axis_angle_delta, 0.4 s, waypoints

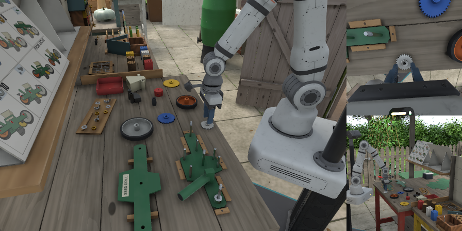R 351 155 43, 0 0 -100, 68 -74 0, 34. Base. Camera 101 865 568, 41 -71 -57, -87 -50 0

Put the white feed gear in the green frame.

position: 0.1 -0.1 -2.2; gripper: 3.4
base: 0.0 0.0 0.0
